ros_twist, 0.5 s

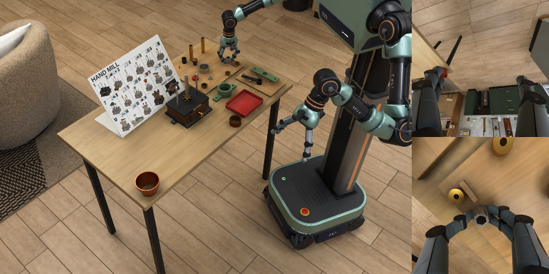R 303 -569 30, 0 0 -100, 99 -11 0, 26, tips 0 -22 146, 12 21 147, -12 22 146. L 469 332 351, 44 8 -89, -18 98 0, 126, tips 0 75 145, 12 -74 147, -12 -74 147. Base. Camera 1034 1118 1382, -23 -65 -73, -94 35 -2

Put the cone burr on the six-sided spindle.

right_twist: {linear: {x: -0.001, y: -0.001, z: 0.015}, angular: {x: 0.00, y: 0.00, z: 0.00}}
right_gripper: {position: 0.008}
right_thumb: {thumb_x: 0.000, thumb_y: 0.028, thumb_z: -0.013}
right_index: {index_x: 0.000, index_y: -0.025, index_z: -0.009}
right_middle: {middle_x: 0.000, middle_y: -0.022, middle_z: -0.007}
left_twist: {linear: {x: 0.000, y: 0.000, z: 0.000}, angular: {x: 0.00, y: 0.00, z: 0.00}}
left_gripper: {position: 0.126}
left_thumb: {thumb_x: 0.000, thumb_y: 0.000, thumb_z: 0.000}
left_index: {index_x: 0.000, index_y: 0.000, index_z: 0.000}
left_middle: {middle_x: 0.000, middle_y: 0.000, middle_z: 0.000}
cmd_vel: {linear: {x: 0.000, y: 0.000}, angular: {z: 0.000}}
